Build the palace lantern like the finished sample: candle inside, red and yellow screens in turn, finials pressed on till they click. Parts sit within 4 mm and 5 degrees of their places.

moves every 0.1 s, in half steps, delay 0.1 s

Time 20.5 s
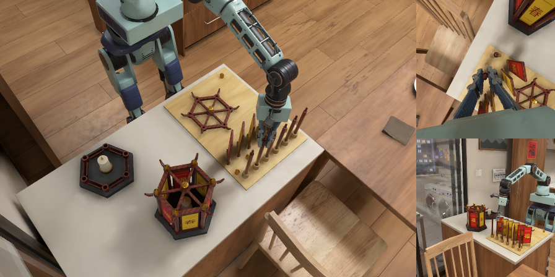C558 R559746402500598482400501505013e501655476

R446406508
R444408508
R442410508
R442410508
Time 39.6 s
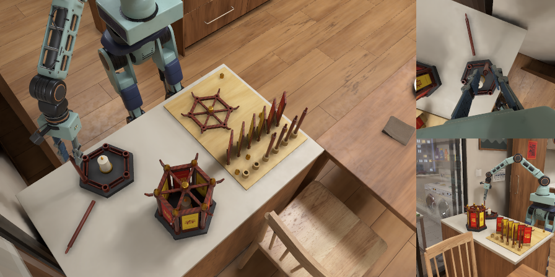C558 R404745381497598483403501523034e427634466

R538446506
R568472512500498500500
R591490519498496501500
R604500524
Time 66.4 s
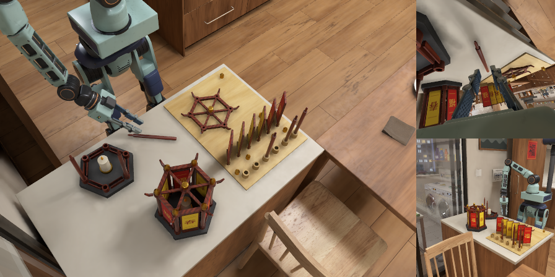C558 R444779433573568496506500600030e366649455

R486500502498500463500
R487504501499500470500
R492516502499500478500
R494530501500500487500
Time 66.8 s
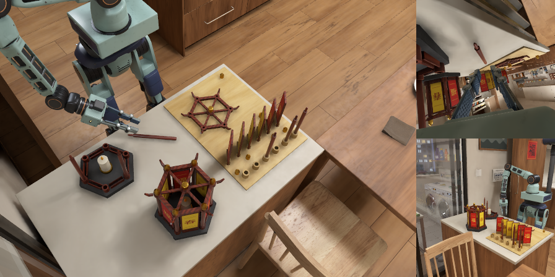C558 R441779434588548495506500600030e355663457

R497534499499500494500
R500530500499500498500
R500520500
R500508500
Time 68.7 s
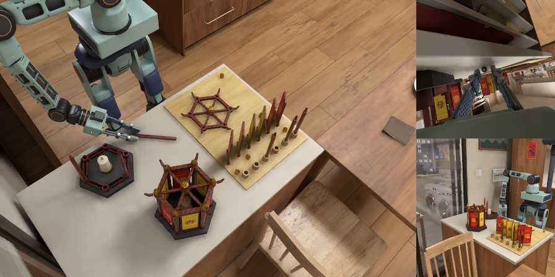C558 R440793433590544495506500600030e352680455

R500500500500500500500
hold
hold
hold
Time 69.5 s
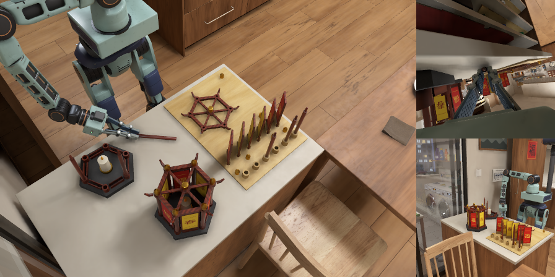C558 R440792433589544495506500600013e352680455

R499446498
R498436496501500502500
R495440489500498509500
R490450478499498516500
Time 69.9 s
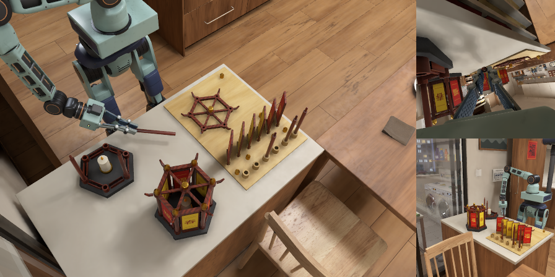C558 R439781432588546494506500600013e353669456

R487456467498498525500
R483456459500496533500
R481454454499496536500
R478454453500496538500
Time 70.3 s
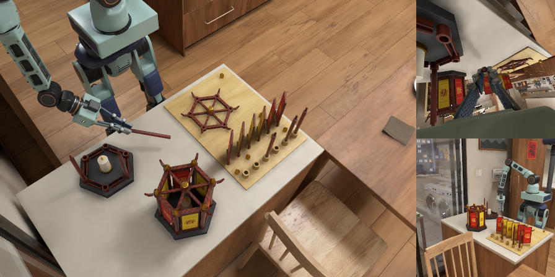C558 R436771425577564496504502600013e365648456

R479454455500496538500
R479454455498496538500
R479454455498496538500
R479454455500498538500
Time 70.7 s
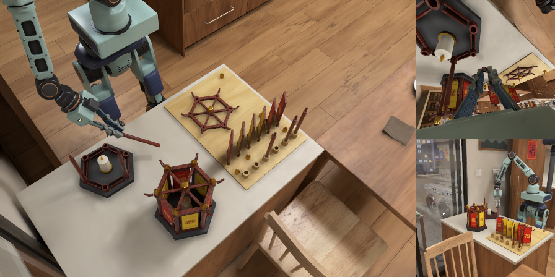C558 R431761415556583497500504600013e387628458

R479454455500498538500
R479452455498496538500
R479454455498496538500
R479454455498496538500
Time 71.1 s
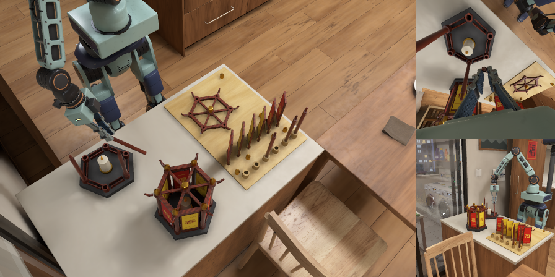C558 R427750405531595497497504600013e407618463

R478456453498496538500
R482458453500498538500
R488464450500498538500
R495474447499496540500e557518484
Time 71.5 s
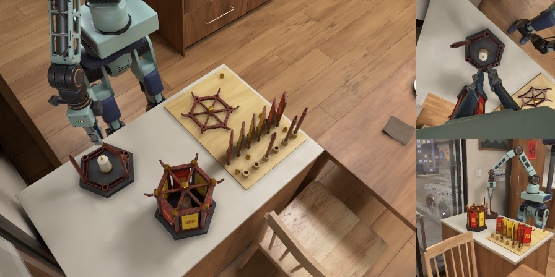C558 R423741395504600497493504600013e421615465

R501482442499496540500e561528474
R509490438498498538500
R515496438497498537500
R517502441497496537500
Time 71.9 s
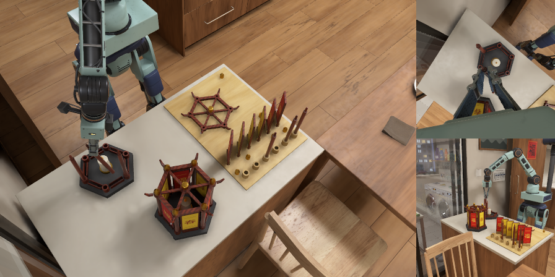C558 R424737382476597496490502600013e435621460

R515510453498496529500
R512520468499498521500
R505526482498498510500
R501526493
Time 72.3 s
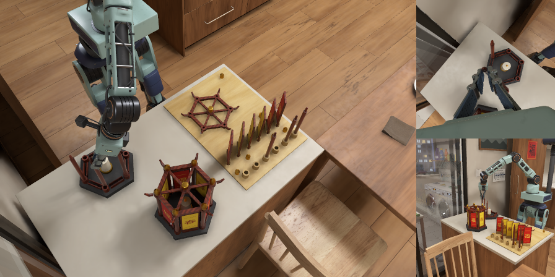C558 R427740373457590495488500599013e447632453

R500518500500500500500
R498510501500500500500
R500502500
hold
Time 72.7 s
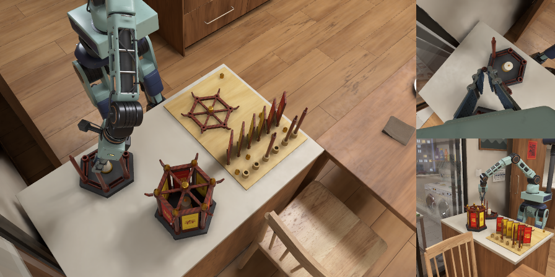C558 R427743373457590494488501599013e449635451

hold
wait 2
R499504503
R499508507
R499506507
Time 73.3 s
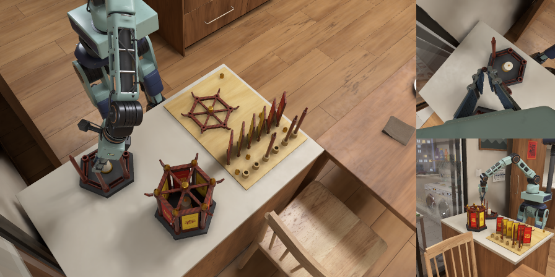C558 R427743373457590494488501599013e449635451

R499502503
hold
hold
hold
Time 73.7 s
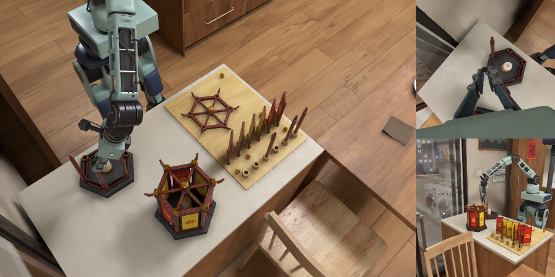C558 R427744374457590494488501599013e449634452

R498500501
R498502501
R498506501
R500512500
R500520500
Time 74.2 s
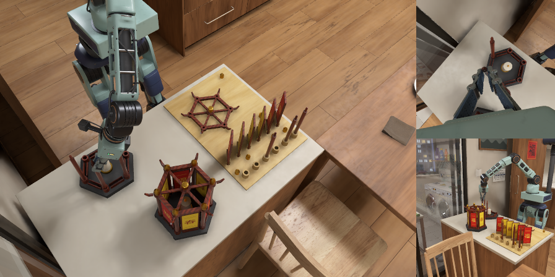C558 R427745374457590494488501599013e449635451

R500526500
R500528500
R500526500
R500514500
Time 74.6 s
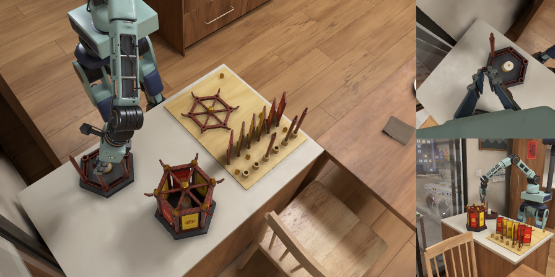C558 R427750374457590494488501599013e450637450

hold
hold
R500508500500500500521
hold
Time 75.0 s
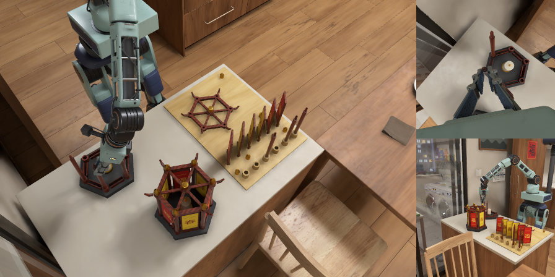C558 R427751374457590494488501599013e450638449

hold
hold
hold
R500500500
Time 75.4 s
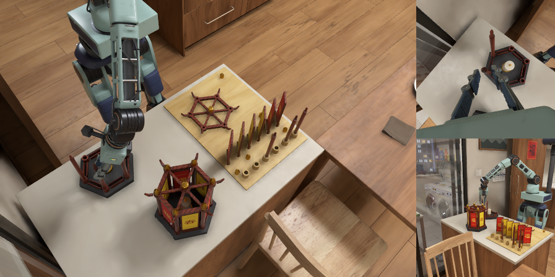C558 R427752374456590494488501599034e450638449

hold
hold
hold
R500490500
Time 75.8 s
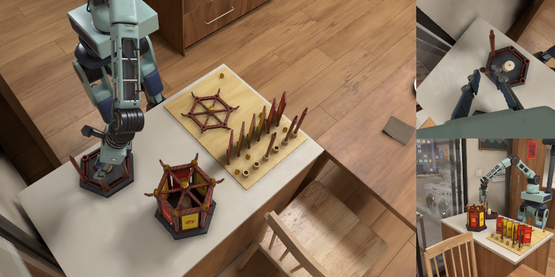C558 R427752374457590494488501599034e450638449

R500476500
R500456500
R500440500
R500436500
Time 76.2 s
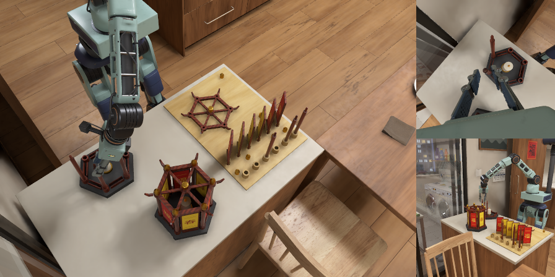C558 R427745374457590494488501599034e450636451

R500440500
R500456500
R500472500
hold
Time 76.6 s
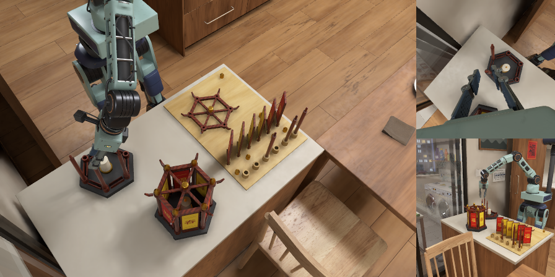C558 R426734374457590494488501599034e448630455

hold
hold
R500500500
hold
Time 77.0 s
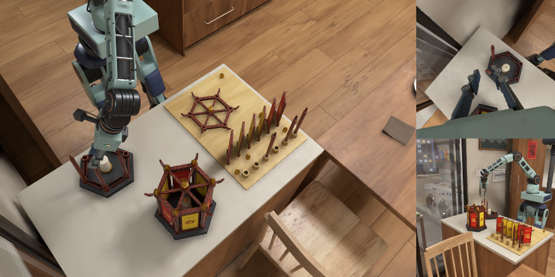C558 R426733374457590494488501599034e448630455

B500501500
B500505500
B500511500
B500518500
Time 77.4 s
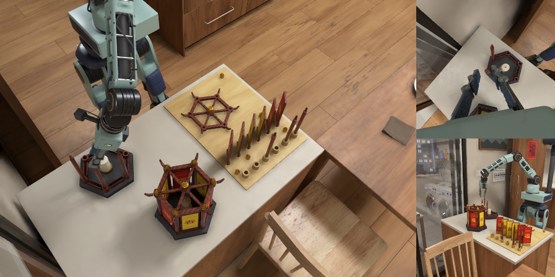C558 R427733375457590494488501599034e448630456

B500524499
B500528499
B500531499
B500534500
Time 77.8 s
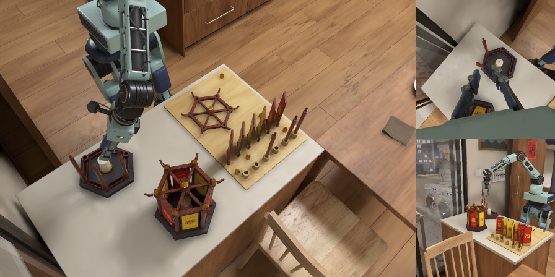C558 R435733382457590494488501599034e455630462

B500534499
B500533499
B500531499
B501527500
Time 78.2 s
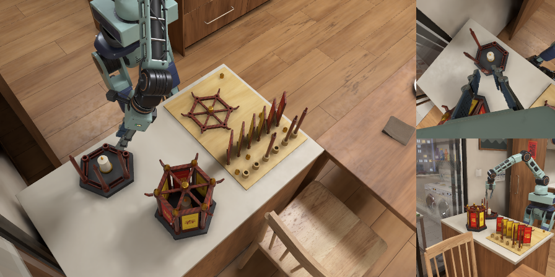C558 R446733392456590494488501599034e466630472

B501522500
B500516500
B500510500
hold
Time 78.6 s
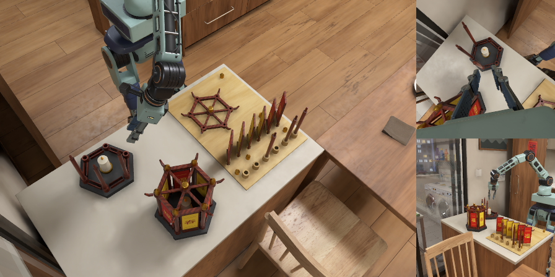C558 R453733397456590494488501599034e474630478

hold
hold
hold
hold
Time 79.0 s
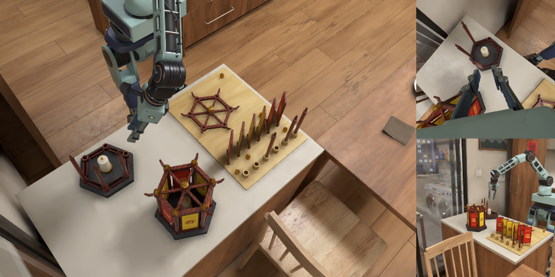C558 R453733397456590494488501599034e474630479

hold
R516500501500494500500
R535500504502488499500
R565500507504478498500
R588502509505470496500
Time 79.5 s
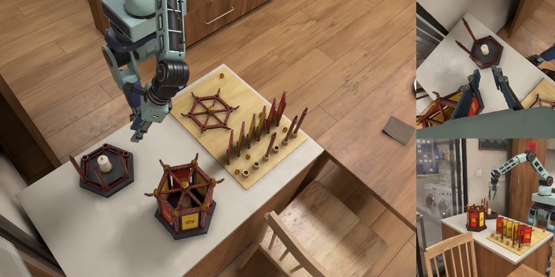C558 R456733398457590492484501599034e475629480

R604502511505464496500
R609502511505462496500
R612502512505462496500
R610502513505464496500
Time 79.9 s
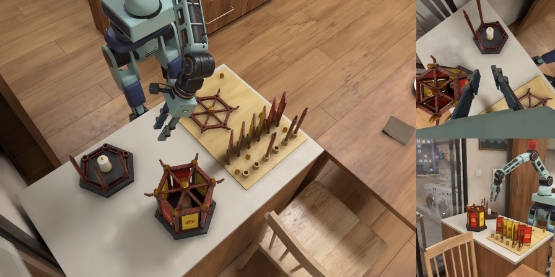C558 R477733400462591485460498591034e480628484

R609502511505462496500
R609504511504462494500
R610504513506462493500
R610502513506462495500
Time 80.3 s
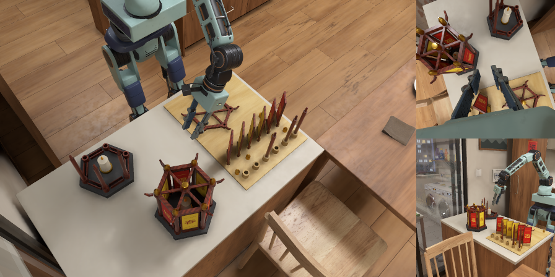C558 R501734403470593478435497576034e485629487

R612502512505462496500
R612504512505462496500
R610502513505462496500e518522491
R610504513504462494500
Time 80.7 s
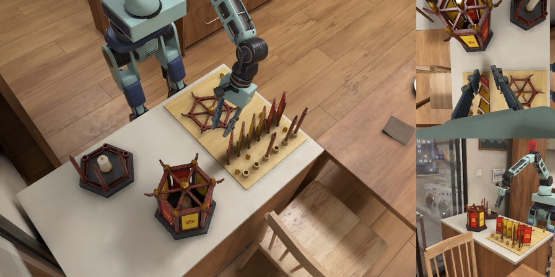C558 R525734406480595475417497555034e491633487

R609502511504462494500
R610502513506462495500
R610504513506462495500
R603506511504464494500
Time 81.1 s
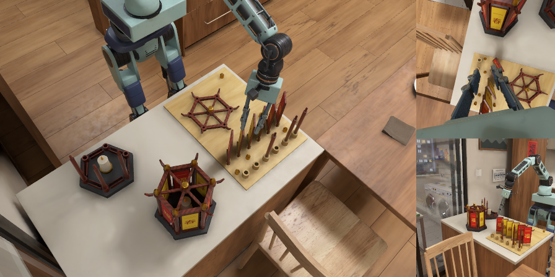C558 R549734409490596474404498529034e496640484

R586512508502470495500
R561520507503480496500
R535528504501488497500
R513528500
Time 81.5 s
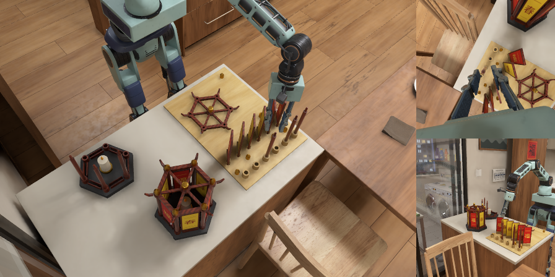C558 R567737411498597476400500507034e503650482

R502518499
hold
R498502501
hold
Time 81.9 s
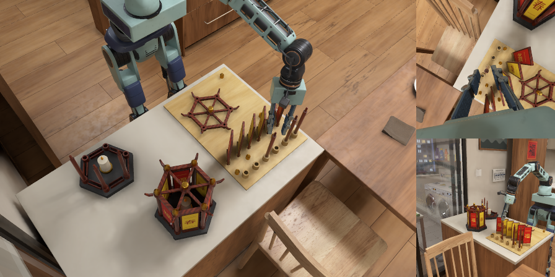C558 R569741411499597476400501505034e504652482

hold
hold
hold
R500510500
R500522500
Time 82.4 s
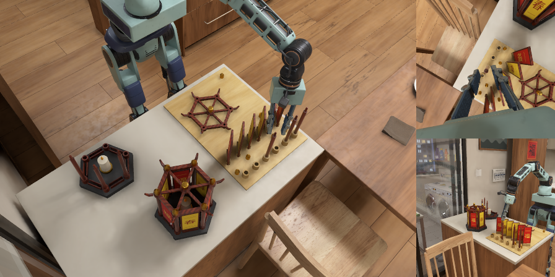C558 R569741411500597476400501505034e504652482

R502540499
R502550499
R500554500
R500546500
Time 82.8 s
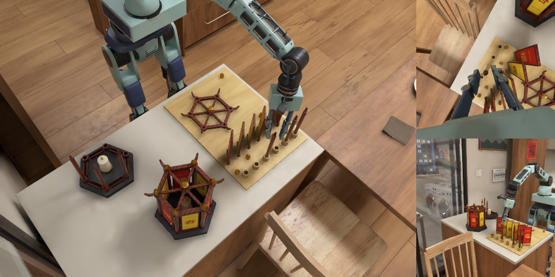C558 R569750411499597476400501505034e505655481

R501534502
R501522502
R498510501
hold
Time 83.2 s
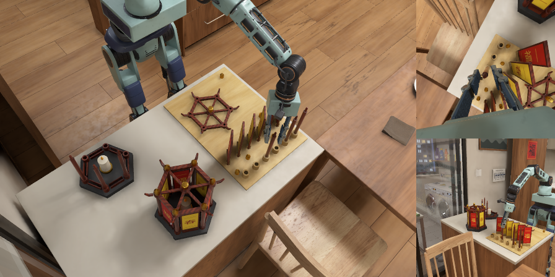C558 R569757411500597476400501505034e506659480

R499500498
R500500500500500500474
hold
hold
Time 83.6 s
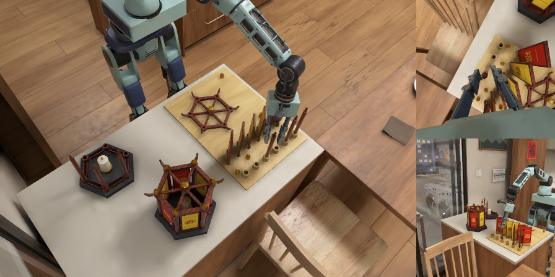C558 R569757411500597476400501505028e506659480

hold
hold
hold
hold
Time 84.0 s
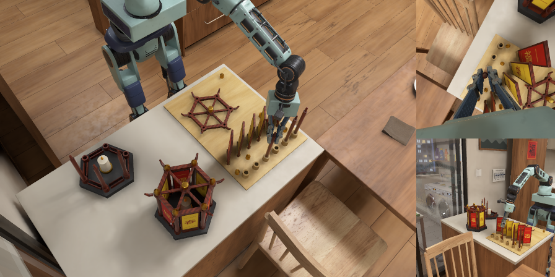C558 R569757411500597476400501505013e506659480

hold
R500486500
R500466500
R499442498
R494428496
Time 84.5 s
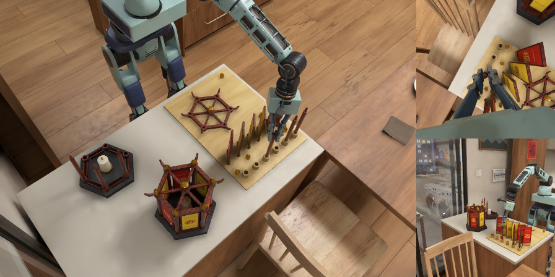C558 R569752411500597476400501505013e506657481

R472424493
R449426486501502502500
R433426480
R425426478502504499500
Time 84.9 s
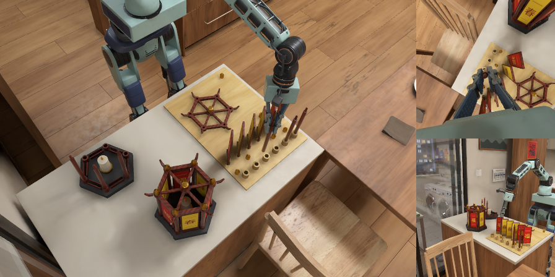C558 R562736409499597475400501506013e500647482

R421424477e441442501
R421424477501502502500e444450502
R422424479501504502500
R422426479
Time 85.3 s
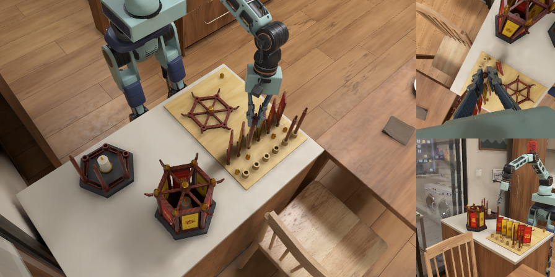C558 R545719404499597476400501508013e488634483

R415432478501504502500
R408442479
R402458484500502500500
R395470488500504500500
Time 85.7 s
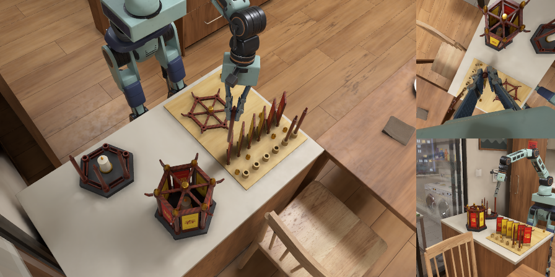C558 R526706399498597476401501510013e477625485

R390482492
R390494492501504502500
R389500495
R389500495
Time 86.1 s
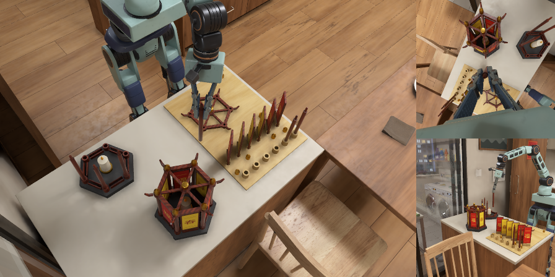C558 R502703397498597476401501513013e466617490

R389498495500504500500
R389500495
R389500495
R387500495501502502500
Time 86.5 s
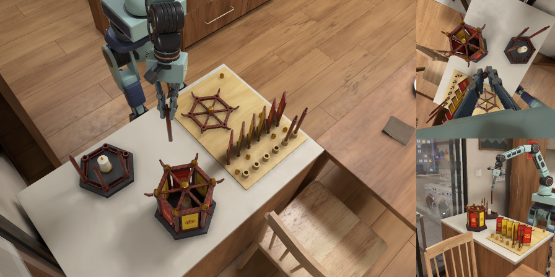C558 R478703396497597475401501514013e456613494

R389500495501504502500
R387506495501504502500
R391514498500504500500
R393524502500504500500
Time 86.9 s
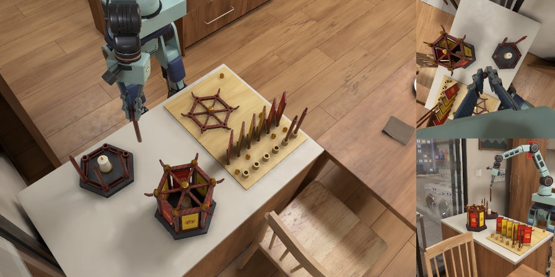C558 R454704395496597476401500517013e448612495

R399538506e461504496
R405552509500502500500
R409564514500504500500
R415568516
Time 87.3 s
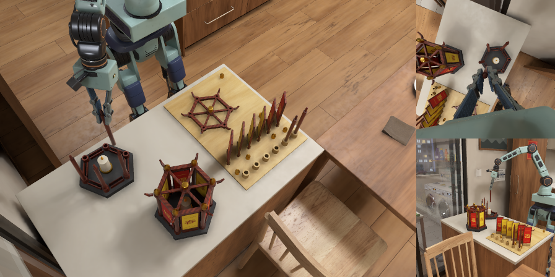C558 R432713396496597476402501519013e440612494

R417572517499504503500
R419572516
R419572516500502500500
R421570515500502500500
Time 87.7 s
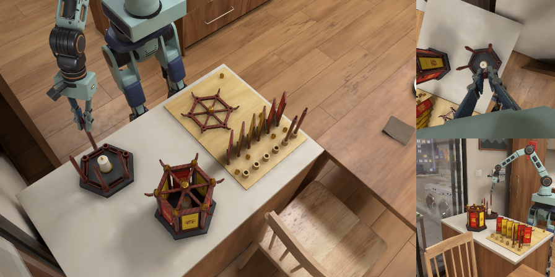C558 R414728399495597476402500521013e433615490

R433568514
R453560509501502502500
R474548506501502502500
R490534502
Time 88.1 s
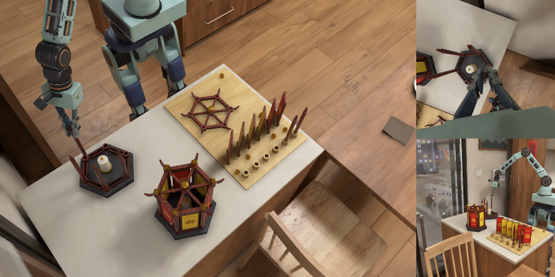C558 R401743402495597476403500522013e425621485

R498516501
R501508502
R500502500
hold
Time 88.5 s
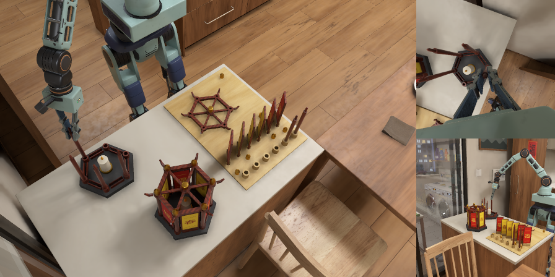C558 R401746402494597476403500523013e424623483

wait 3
R500502500
R500504500
R500508500
R500514500
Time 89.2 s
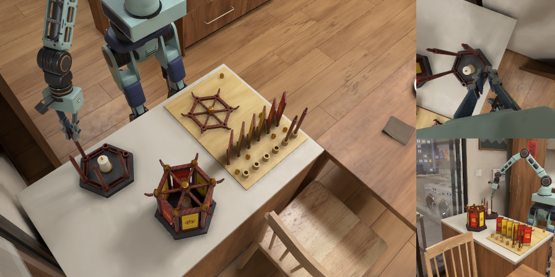C558 R401747402494597476403500523013e424623483

R500520500
R500526500
R500528500
R500524500
